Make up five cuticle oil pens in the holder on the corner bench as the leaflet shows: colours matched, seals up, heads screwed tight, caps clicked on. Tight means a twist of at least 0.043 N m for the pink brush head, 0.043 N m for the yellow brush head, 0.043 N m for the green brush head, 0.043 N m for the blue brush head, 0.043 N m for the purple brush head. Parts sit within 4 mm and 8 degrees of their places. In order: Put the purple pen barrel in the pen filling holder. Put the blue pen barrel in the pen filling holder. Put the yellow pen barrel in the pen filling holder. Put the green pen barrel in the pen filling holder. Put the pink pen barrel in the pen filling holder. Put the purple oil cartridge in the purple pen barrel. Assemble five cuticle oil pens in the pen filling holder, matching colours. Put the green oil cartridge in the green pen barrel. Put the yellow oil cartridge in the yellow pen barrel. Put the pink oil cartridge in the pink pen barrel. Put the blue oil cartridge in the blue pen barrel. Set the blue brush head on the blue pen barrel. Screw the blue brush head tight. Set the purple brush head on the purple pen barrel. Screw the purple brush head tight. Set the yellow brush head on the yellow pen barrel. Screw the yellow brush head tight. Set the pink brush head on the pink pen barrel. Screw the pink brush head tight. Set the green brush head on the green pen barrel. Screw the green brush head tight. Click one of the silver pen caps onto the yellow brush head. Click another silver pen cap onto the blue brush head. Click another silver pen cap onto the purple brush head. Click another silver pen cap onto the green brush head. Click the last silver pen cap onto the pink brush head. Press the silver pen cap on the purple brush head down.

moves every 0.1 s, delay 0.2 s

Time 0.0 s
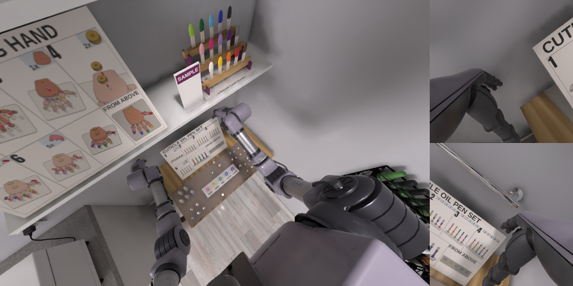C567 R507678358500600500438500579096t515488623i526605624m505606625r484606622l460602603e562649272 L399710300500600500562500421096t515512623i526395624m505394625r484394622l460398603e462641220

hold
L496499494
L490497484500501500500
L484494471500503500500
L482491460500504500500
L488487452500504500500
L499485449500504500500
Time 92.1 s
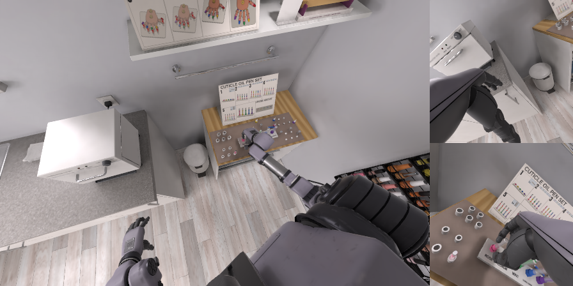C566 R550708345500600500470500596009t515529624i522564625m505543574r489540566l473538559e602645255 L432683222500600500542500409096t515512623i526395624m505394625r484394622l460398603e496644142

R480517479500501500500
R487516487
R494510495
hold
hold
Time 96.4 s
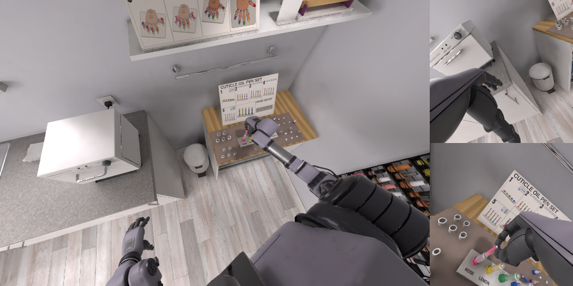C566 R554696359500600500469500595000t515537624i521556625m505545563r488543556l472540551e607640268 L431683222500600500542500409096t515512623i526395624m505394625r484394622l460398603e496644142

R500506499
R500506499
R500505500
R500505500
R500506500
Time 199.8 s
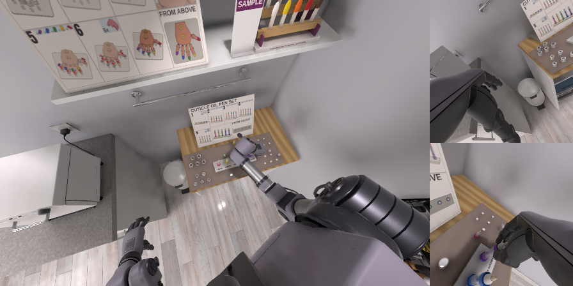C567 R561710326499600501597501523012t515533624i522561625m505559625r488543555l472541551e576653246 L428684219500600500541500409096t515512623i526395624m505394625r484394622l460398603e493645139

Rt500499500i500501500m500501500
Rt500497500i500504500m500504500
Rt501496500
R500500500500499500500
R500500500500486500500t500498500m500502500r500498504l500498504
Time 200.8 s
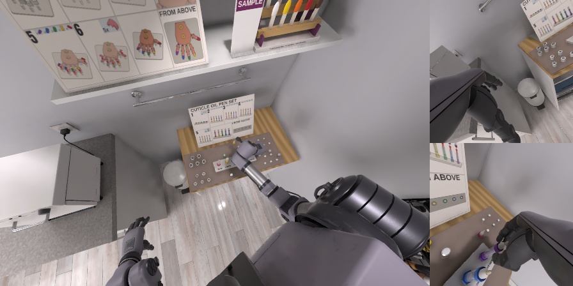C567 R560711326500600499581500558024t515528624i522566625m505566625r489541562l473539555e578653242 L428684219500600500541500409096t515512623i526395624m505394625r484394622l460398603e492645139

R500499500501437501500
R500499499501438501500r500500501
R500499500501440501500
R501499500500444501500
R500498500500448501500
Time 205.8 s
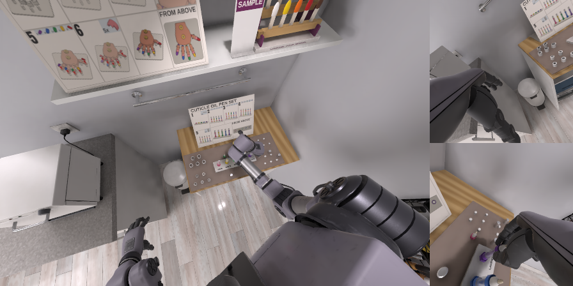C567 R561711326500600501599500512013t514531625i521558625m505560626r488543555l472539551e573654250 L428684219500600500541500409096t515512623i526395624m505394625r484394622l460398603e493645139

Rt501495500i501507500m500506500r500499502l500500501
Ri501509500r500498506l500499504
R500500500500496500500t501497500i501506500r500497506l500499504
R500500500500479500500t500500499r500498507l500499505
R500500500500460500500t500501500r500499505l500499504
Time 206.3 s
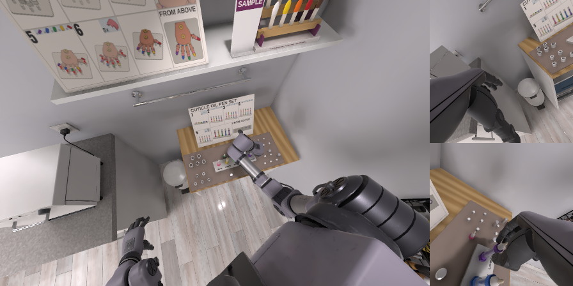C567 R561711326500600500599500511024t515526625i522565625m505566625r488542559l473539554e572654251 L428684219500600500541500409096t515512623i526395624m505394625r484394622l460398603e492645139

R501501498500447500500l500499504
R501500499500441501500r500500502
R501499500500438501500
R500499500501438501500
R500499499501439501500
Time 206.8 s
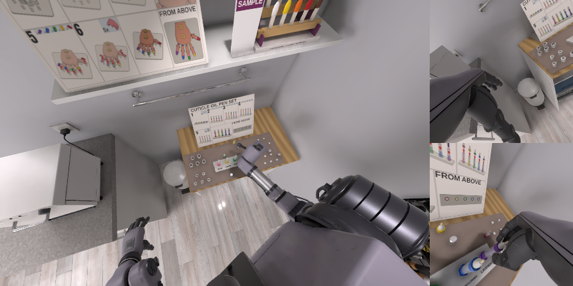C567 R560711326500600499559501581025t515527625i522566625m505567626r489540565l473537559e585651238 L428684219500600500541500409096t515512623i526395624m505394625r484394622l460398603e492645139

R500499499501438501500
R501499500501442501500
R501499500500444501500
R501499500500449501500
R500498501500452502500
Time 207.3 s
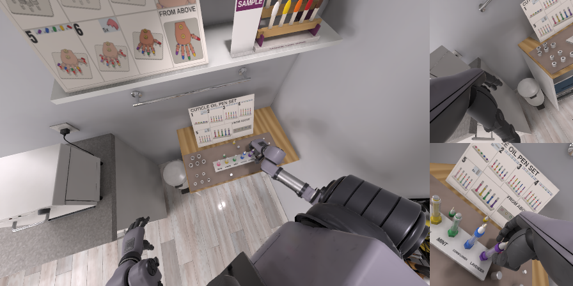C567 R561711325501600500456501590025t515527625i522566625m505567626r489540566l473537559e613638239 L428684219500600500541500409096t515512623i526395624m505394625r484394622l460398603e492645139

R500499500499454501500
R501499501499454500500
R500499501499455500500
R500498501499451501500
R500498500498445501500
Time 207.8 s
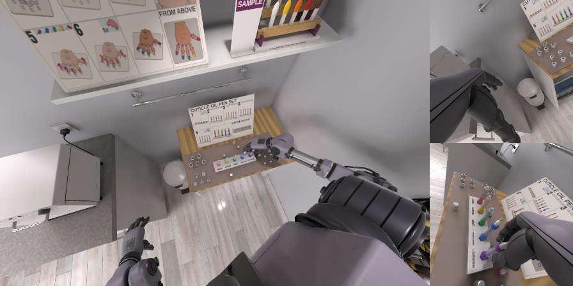C567 R561711325502600501403501525025t515527625i522566625m505567626r489540566l473537559e626624261 L428684219500600500541500409096t515512623i526395624m505394625r484394622l460398603e492645139

R499498500498439501500
R498498501499438500500
R499499501499440500500t500504500i500498500m500496500
R500499500499446499500t500505500i500496500m500495500
R499499500498458499500t500505500i500496500m500494500
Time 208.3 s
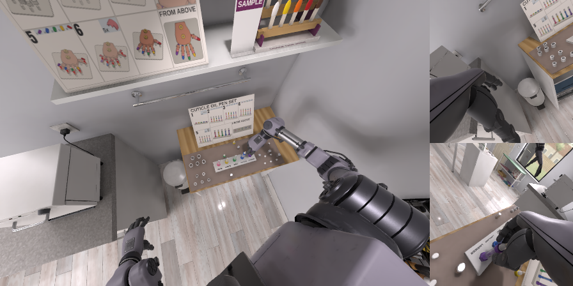C567 R561711326500600502428501430024t515527625i522566625m505567626r489540566l473537559e612632277 L428684219500600500541500409096t515512623i526395624m505394625r484394622l460398603e493645140

R499499500498479499500t500505500i500496500m500494500
R500499500499493499500t500505500i500496500m500494500
Rt500500499i500496500m500499499
Rt500500499i500495500m500500499
Rt500505499i500499500m500497499
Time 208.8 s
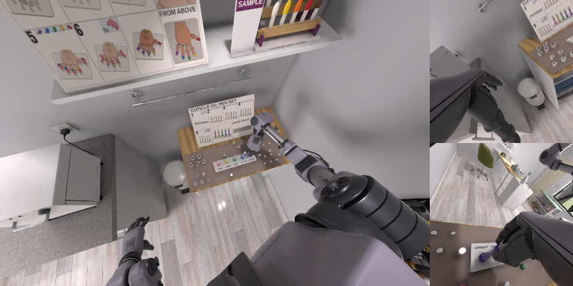C567 R561711326499600500469500405013t515532625i522560625m505560627r489540566l473537559e595640280 L428684219500600500541500409096t515512623i526395624m505394625r484394622l460398603e493645139

Rt501512497i500498499m500493498r500500499l500500499
Rt501513497r500500497l500500497
R500500500500501500500t501513496i500496498m500493497
R500500500500505500500i500495498m500492497r500500497l500500497
R501500500500520500500t501513496r500500497l500500498
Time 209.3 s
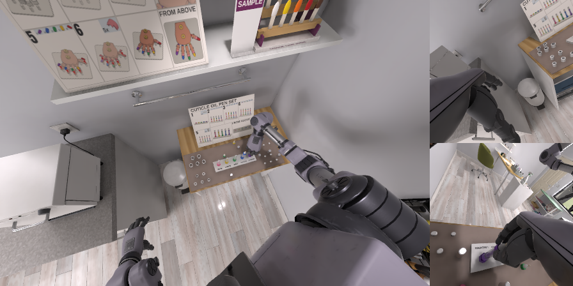C567 R561711326500600500469500405011t515534624i522560625m505560626r489540564l473537557e595640280 L428684219500600500541500409096t515512623i526395624m505394625r484394622l460398603e492645139

R501500500500536500500l500500498
R501501499500549500500t501514496i500494498m500491496r500500497l500500498
R500501499500558500500t501516495i499493498m500490496l500501498
R500500499500561501500t501517495r500501497l500501498
R500500499501562501500m500490496l500501498
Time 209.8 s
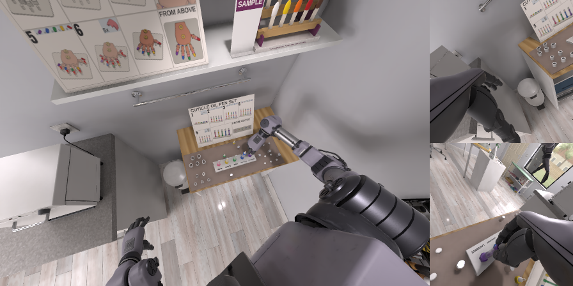C567 R561711326501600500423501437010t515534624i522559625m505559626r489540560l473537554e608634278 L428684219500600500541500409096t515512623i526395624m505394625r484394622l460398603e492645139

R500501499501557501500r500501498
R499501499501550501500r500501498l500501499
R499501499501548501500
R499500498501545501500
R499500498501545501500
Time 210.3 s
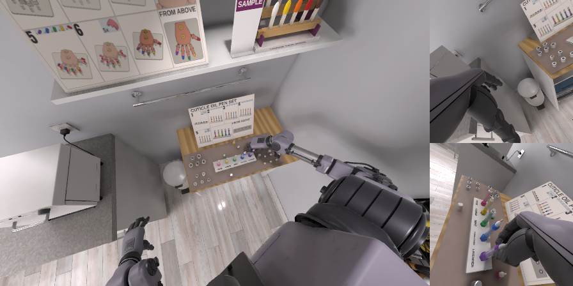C567 R561711326501600499406501533010t515534625i521559625m505559626r488542556l473539552e626623265 L428684219500600500541500409096t515512623i526395624m505394625r484394622l460398603e492645139

R499501499501548500500
R499501500501550500500
R499501500501555499500
R499501500501558499500
R499501500501561499500
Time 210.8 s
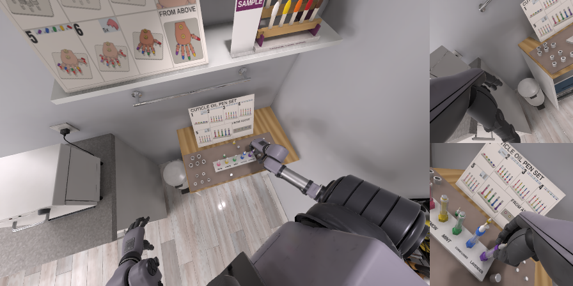C567 R561711326499600499463501593010t515534625i521559625m505559626r488542556l472539551e617635242 L428684219500600500541500409096t515512623i526395624m505394625r484394622l460398603e493645139

R499501500501562499500
R500501500500561499500
R500501500500562499500
R499501500500560499500t501511496i500496498m500493497r500501500l500501500
R499501500499554499500t500503499i500499499m500498499r500501500l500501500
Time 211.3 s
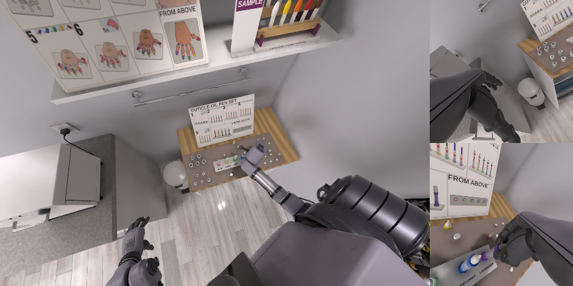C567 R561711326498600500567501574010t515534625i521559625m505559626r488542556l472539551e589650236 L428684219500600500541500409096t515512623i526395624m505394625r484394622l460398603e493645140

R499501500499544499500t500499500i500501500m500501500r500499500l500499500
R500500500499525498500r500499500l500499500
Ri500501500m500501500
Rt500499500i500501500m500501500
Rt500497500i500504500m500504500
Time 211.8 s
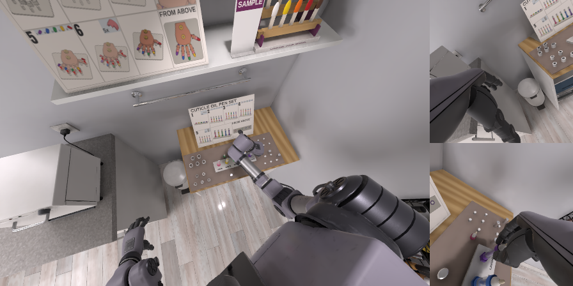C567 R561711326500600501599500511014t514532625i522560625m505561626r488542556l472539551e572654250 L428684219500600500541500409096t515512623i526395624m505394625r484394622l460398603e493645139

Rt501493499i501508500m500507499r500499504l500499503
Rt501495499i501507500m500505499r500499505l500499505
R500500500500488500500t500498499i500503500r500499508
R500500500500469501500i500499500l500499505
R501501498499453500500t500501500m500499500r500500504
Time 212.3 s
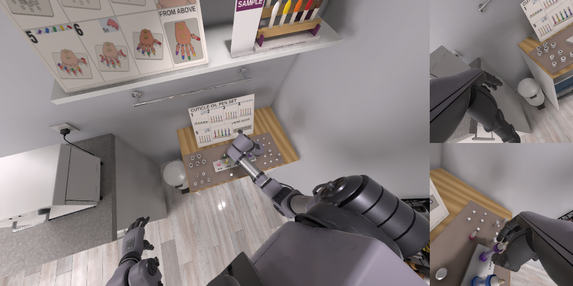C567 R560711326500600500599500512026t515526624i522568625m505567625r489541560l473538555e572654251 L428684219500600500541500409096t515512623i526395624m505394625r484394622l460398603e492645139

R501500498500444500500r500500502
R500500500501439500500
R501499499501438501500r500500501
R501499499500438501500
R500499499500438501500
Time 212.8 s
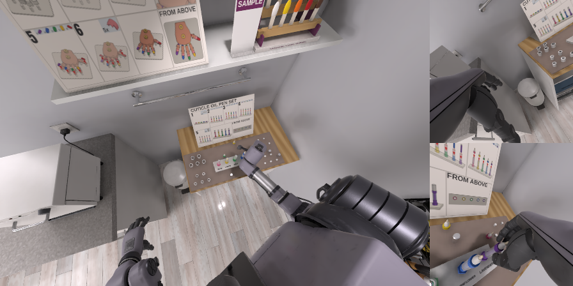C567 R560711326501600499550500587024t515527624i522566625m505566625r489540565l473537559e587650236 L428684219500600500541500409096t515512623i526395624m505394625r484394622l460398603e492645139

R500499500501439501500
R501499500501443502500
R501499500500448502500
R500498501500450501500
R501498501500452501500
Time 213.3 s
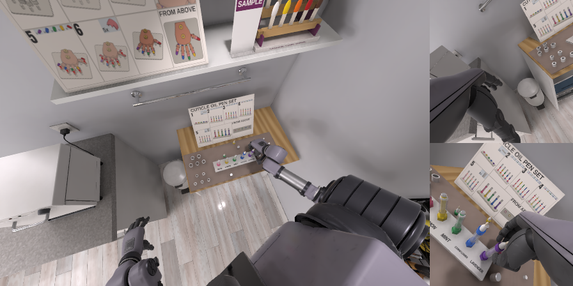C567 R561711325501600500448501586024t515527624i522566625m505566625r489540566l473537559e615636241 L428684219500600500541500409096t515512623i526395624m505394625r484394622l460398603e492645139

R501499500499454500500
R500499500499455500500
R499499500499453501500
R500498501499448501500
R500498501499442500500
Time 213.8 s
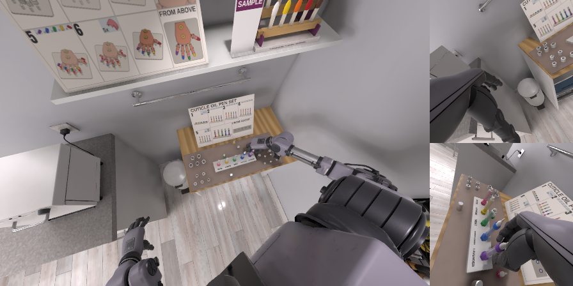C567 R561711325501600501401501517024t515527624i522566625m505566625r489540566l473537559e626624264 L428684219500600500541500409096t515512623i526395624m505394625r484394622l460398603e492645139

R499498501498439500500
R499499500498438500500m500499500
R499499500498444500500t500503500i500497500m500495500
R500499500499451499500
R499499500499468499500t500503501i500497501m500495500
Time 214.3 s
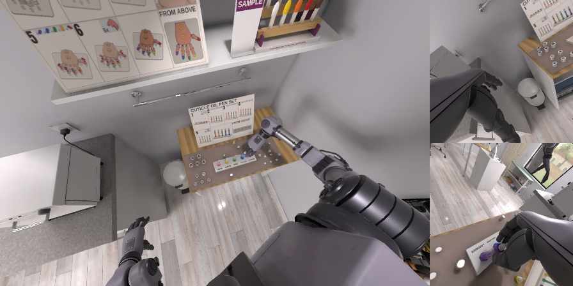C567 R561711326499600501436500423024t515527624i522566625m505566625r489540566l473537559e609633278 L428684219500600500541500409096t515512623i526395624m505394625r484394622l460398603e493645140

Rt500503501i500497501m500495500
Rt500504500i500496500m500495500
R501500500500499499500t500506500i499493500m500495500
R500500500t500501500i499494500m500500499
Rt500504499i500498499m500498499
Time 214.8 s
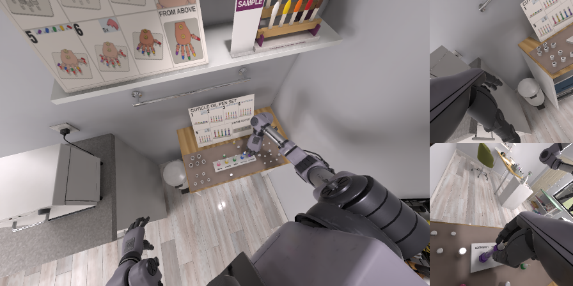C567 R561711326500600500469500405013t515531625i522561626m505558626r489540566l473537559e595640280 L428684219500600500541500409096t515512623i526395624m505394625r484394622l460398603e493645139

Rt501511497i500497498m500495498r500500499l500501499
R500500500t501515496i500496498m500494498r500500497l500500497
R500500500500501500500t501513496i500495498
R500500500500503500500t501513496i499493498m500493497r500500497l500500498
R500500500500510500500r500500497l500500498
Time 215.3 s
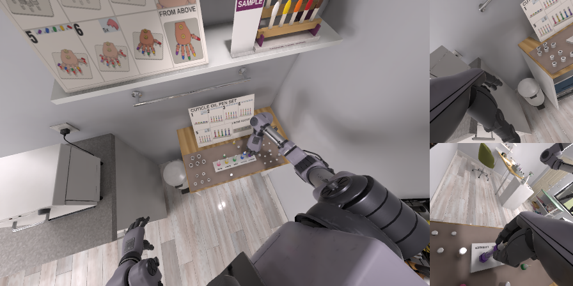C567 R561711326500600500469500405011t515533625i522560626m505558626r489540564l473538557e595640280 L428684219500600500541500409096t515512623i526395624m505394625r484394622l460398603e492645139

R500500500500526500500l500500498
R501500500500542500500t502514496m500492497r500500497l500500498
R502500499500553500500t502516495i499492497l500501498
R501500499500560501500t502517494i499491497m500491496r500501497l500501498
R500501499500562501500l500501498
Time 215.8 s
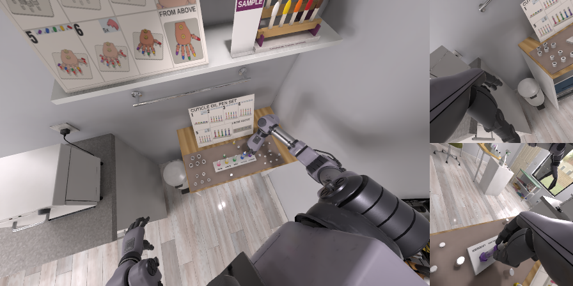C567 R561711326501600500431501428010t515533625i522559626m505557626r489540560l473538554e604636279 L428684219500600500541500409096t515512623i526395624m505394625r484394622l460398603e492645139

R500501499501559501500r500501498
R500501499501552501500r500501498l500501499
R500501498501547501500
R499500499501546501500
R499500499501545501500
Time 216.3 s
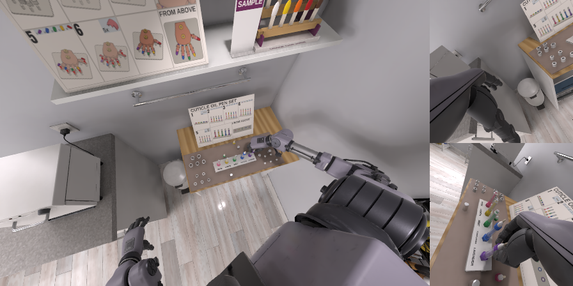C567 R561711326501600499403501523010t515533625i521559625m505557625r488542556l472539552e625623267 L428684219500600500541500409096t515512623i526395624m505394625r484394622l460398603e492645139

R499500499502545500500
R499501499501548500500
R498501499501552500500
R499501500501556499500
R499501500501560499500
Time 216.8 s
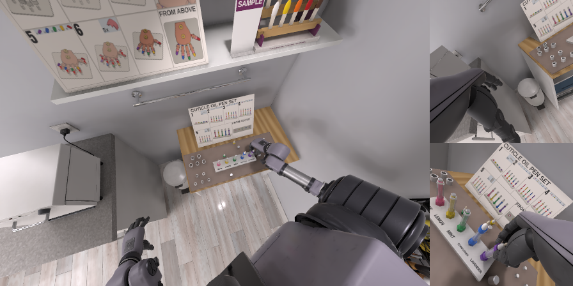C567 R561711326499600499453501588010t515533625i521559625m505557625r488542556l472539551e619633245 L428684219500600500541500409096t515512623i526395624m505394625r484394622l460398603e492645139

R499501501501561499500
R499501501500562499500
R499501500500561499500
R500500500500562498500i499492497m500492497r500501500l500501499
R500500499499558498500t501508498i500496499m500496499
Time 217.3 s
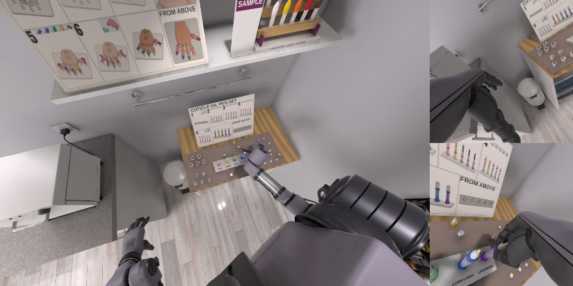C567 R561711326498600500556501583010t515533625i521559625m505557625r488542556l472539551e592649235 L428684219500600500541500409096t515512623i526395624m505394625r484394622l460398603e493645140

R499500500499552499500t500499500i500501500m500499500r500499500l500499500
R499500500499537499500m500500499r500499500l500499501
R500500500499518499500i500501500m500501500
Rt500500499i500501500m500501500
Rt500499500i500502500m500502500
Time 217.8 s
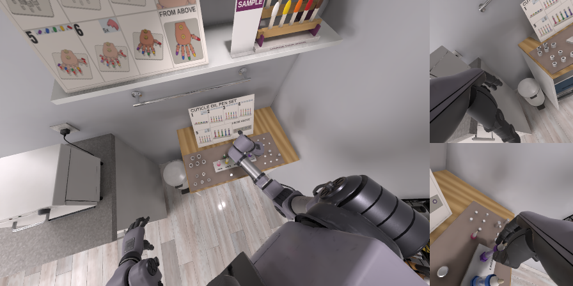C567 R560711326499600501599500512014t514531625i522560626m505558626r488542556l472539551e573654250 L428684219500600500541500409096t515512623i526395624m505394625r484394622l460398603e493645139

Rt500495500i501506500m500506500r500500501l500500501
R499500500t501495500m500508500r500499505l500499504
R500500500500497500500t501497500r500499506l500499505
R500500500500484500500r500499505l500499505
R500500499500469500500t500501500r500499505l500499504
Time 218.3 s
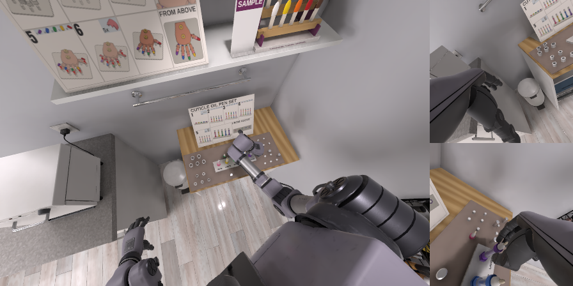C567 R560711326500600500599500511024t515526625i522566626m505565626r488541559l473539554e572654251 L428684219500600500541500409096t515512623i526395624m505394625r484394622l460398603e492645139

R500501498500454500500r500499504
R500501499500444500500r500500503
R501500499500439500500r500500502
R501499499501438500500
R501499499501438501500
